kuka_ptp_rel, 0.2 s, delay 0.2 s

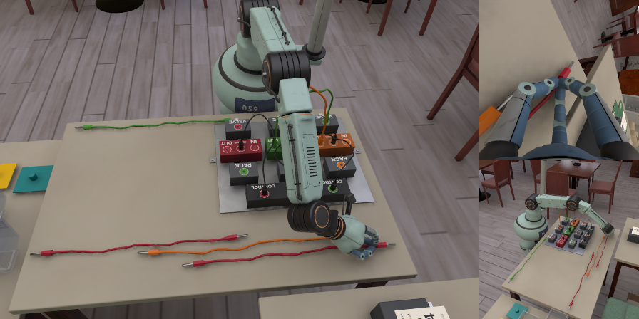R joints -10 69 51 56 65 -58, 616 308 25, -9 76 -64, 82 42 38, 0, tips 0 -8 147, 4 3 146, -9 7 147. Torso joints 283. Base. Camera 1066 -35 884, -65 -1 -76, -3 100 1

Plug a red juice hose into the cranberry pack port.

PTP_REL {A1 0.01, A2 -0.57, A3 0.25, A4 -0.13, A5 0.20, A6 0.30}
GRIP(0.0)
